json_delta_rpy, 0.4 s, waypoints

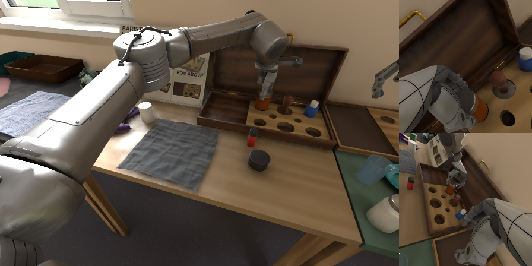R 659 -329 194, 0 0 -100, 73 68 0, 52, tips 13 16 134, 26 84 135, 7 85 136, -11 43 71. L 794 -34 87, -1 0 -100, -99 15 1, 46, tips 13 -19 134, 26 -81 136, 7 -81 135, -11 -46 60. Base. Head 17 41. Camera 137 23 430, 71 22 -66, 29 -96 0

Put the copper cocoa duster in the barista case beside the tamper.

{"right": {"rotation": {"roll": -0.1, "pitch": 0.0, "yaw": 0.0}, "thumb": {"thumb_x": 0.1, "thumb_y": 0.2, "thumb_z": 0.0}, "index": {"index_x": 0.5, "index_y": 0.0, "index_z": 0.0}, "middle": {"middle_x": 0.0, "middle_y": 0.1, "middle_z": 0.0}, "ring": {"ring_x": 0.0, "ring_y": 0.0, "ring_z": 0.1}}, "left": {"position": {"x": 0.1, "y": 0.0, "z": -5.5}, "grip": 0.30, "thumb": {"thumb_x": 2.0, "thumb_y": -24.0, "thumb_z": -5.0}, "index": {"index_x": -1.8, "index_y": 12.9, "index_z": -2.2}, "middle": {"middle_x": -0.3, "middle_y": 11.8, "middle_z": -3.1}, "ring": {"ring_x": 0.0, "ring_y": 0.1, "ring_z": 0.3}}, "base": {"forward": -0.1, "left": 0.0, "turn_left": 0.0}}
